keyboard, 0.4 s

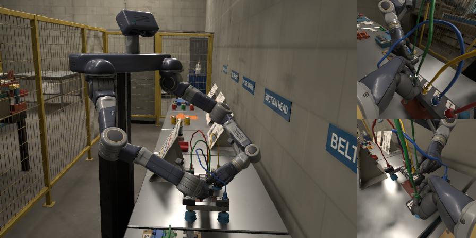R 64 597 1153, -34 73 59, 84 -6 54, 3, tips 18 34 106, 18 59 108, 7 45 62, -10 43 55, -22 42 51. L 144 583 1240, -61 70 36, 53 4 84, 4, tips 18 -33 106, 18 -59 108, 7 -45 62, -10 -44 56, -22 -42 51. Base. Camera 1569, 1 23 97, 100 -2 0

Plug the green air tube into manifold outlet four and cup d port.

R> a1 f9 x3 thumb 1 5 -4 index 2 -6 -4 ring 0 1 1 L> f10 x4 thumb 1 -6 -3 index 2 5 -3
